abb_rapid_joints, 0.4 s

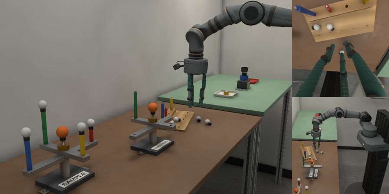R joints 95 -89 72 49 -19 70 122, 545 -208 894, 0 0 -100, 54 -84 0, 40. Torso joints 843. Base. Camera 327 1143 1253, 30 -92 -24, -95 -31 0
MoveAbsJ [95.2,-89.2,71.7,48.8,-18.9,69.9,121.7], vmax, fine, tool0;
g_MoveTo 40.4;
Set_torso [843.0];
Set_base [0.0,0.0,0.0];

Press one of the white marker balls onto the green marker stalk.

MoveAbsJ [99.0,-89.3,75.1,47.9,-18.4,67.2,137.6], vmax, fine, tool0;
Set_torso [839.1];
